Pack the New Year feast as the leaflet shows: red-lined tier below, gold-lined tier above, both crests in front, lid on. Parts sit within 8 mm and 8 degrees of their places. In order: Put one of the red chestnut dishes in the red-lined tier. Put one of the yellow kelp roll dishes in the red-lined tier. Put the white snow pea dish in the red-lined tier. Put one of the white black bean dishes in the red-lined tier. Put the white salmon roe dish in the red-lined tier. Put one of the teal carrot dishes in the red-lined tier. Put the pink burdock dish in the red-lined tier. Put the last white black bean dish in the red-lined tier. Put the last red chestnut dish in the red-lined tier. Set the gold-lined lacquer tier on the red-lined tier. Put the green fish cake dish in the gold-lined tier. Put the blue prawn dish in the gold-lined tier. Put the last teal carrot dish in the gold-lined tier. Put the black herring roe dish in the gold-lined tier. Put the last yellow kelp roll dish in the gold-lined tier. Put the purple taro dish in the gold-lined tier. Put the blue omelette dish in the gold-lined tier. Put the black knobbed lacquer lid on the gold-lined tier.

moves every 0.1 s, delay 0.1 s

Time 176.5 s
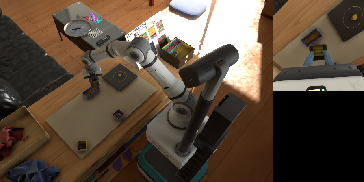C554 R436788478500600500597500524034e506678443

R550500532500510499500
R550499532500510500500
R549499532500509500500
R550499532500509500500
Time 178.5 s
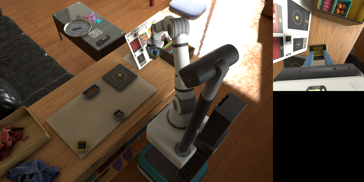C554 R539788544500600500589500454034e555672472

R549500532500510500500
R549500531500510500500
R550500531500510499500
R550500532501509499500
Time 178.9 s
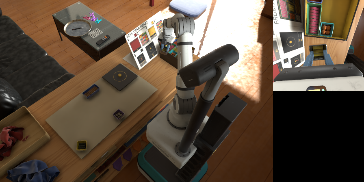C554 R557788556500600499582500443034e562676478

R549501532501509500500
R546503530500509500500
R542505526500509500500
R531507520501506499500
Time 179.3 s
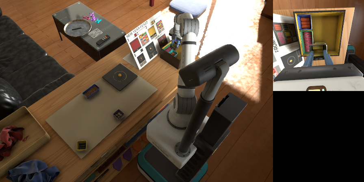C554 R578789570499600499573500432034e573686488

R520508513501503499500
R509506506
R504505502
hold
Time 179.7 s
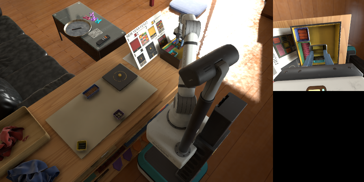C554 R584792573500600500571500430034e576690491

hold
hold
hold
R498503501
R496509502500501500500
